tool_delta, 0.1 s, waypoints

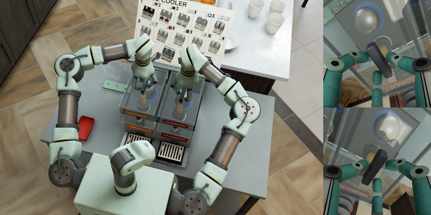R 144 1152 823, -1 100 0, 97 1 -25, 34, tips 0 -25 146, 22 13 147, -22 13 147. L -33 1153 869, 0 100 0, 97 0 -26, 34, tips 0 25 147, 22 -12 147, -22 -12 147. Base. Camera 1512, 3 84 54, 100 -4 0

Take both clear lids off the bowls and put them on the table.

R500500504500500500501t500500500i500500500m500500500 L500500504500500499501t500500500i500500501m500500501 B500499500
